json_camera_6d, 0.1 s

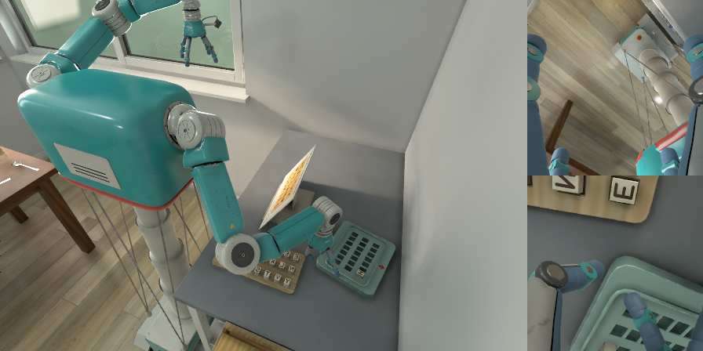R 182 270 941, 0 77 64, 85 -33 41, 28, tips 0 -21 123, 96 0 108, 0 20 124, -96 0 108. L -244 -443 1029, 1 76 65, 92 24 -30, 126, tips 0 73 123, 73 0 123, 0 -73 123, -73 0 123. Base. Camera 894, 0 -76 -65
{"right": {"position": [0.182, 0.270, 0.941], "rotation": [-0.527, -0.545, 0.652, 0.850, -0.334, 0.408], "gripper": 0.028, "thumb": [0.000, -0.021, 0.123], "index": [0.096, 0.000, 0.108], "middle": [0.000, 0.020, 0.124], "ring": [-0.096, 0.000, 0.108]}, "left": {"position": [-0.244, -0.443, 1.029], "rotation": [0.385, -0.600, 0.702, 0.923, 0.245, -0.298], "gripper": 0.126, "thumb": [0.000, 0.073, 0.123], "index": [0.073, 0.000, 0.123], "middle": [0.000, -0.073, 0.123], "ring": [-0.073, 0.000, 0.123]}, "base": [0.000, 0.000, 0.000]}

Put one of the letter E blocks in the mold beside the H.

{"right": {"position": [0.160, 0.265, 0.946], "rotation": [-0.653, -0.493, 0.574, 0.757, -0.412, 0.507], "gripper": 0.028, "thumb": [0.000, -0.022, 0.124], "index": [0.096, 0.000, 0.108], "middle": [0.000, 0.020, 0.124], "ring": [-0.096, 0.000, 0.108]}, "left": {"position": [-0.244, -0.443, 1.029], "rotation": [0.385, -0.600, 0.701, 0.923, 0.244, -0.298], "gripper": 0.126, "thumb": [0.000, 0.073, 0.123], "index": [0.073, 0.000, 0.123], "middle": [0.000, -0.073, 0.123], "ring": [-0.073, 0.000, 0.123]}, "base": [0.000, 0.000, 0.000]}
